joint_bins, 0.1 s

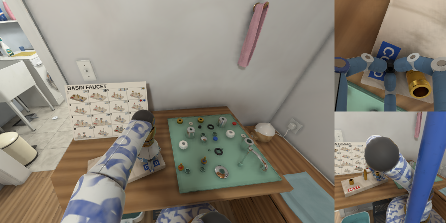R joints 72 -48 74 123 47 79 -26, 333 174 39, 0 0 -100, 99 16 0, 13, tips 0 -14 132, 13 7 132, -13 7 132. Torso joints 374. Base. Camera 25 139 570, 77 -11 -62, -14 -99 0

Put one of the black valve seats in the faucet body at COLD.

128 128 127 128 128 129 128 0 128 128 128 128 128 128 128 128 128 128 128 128 128
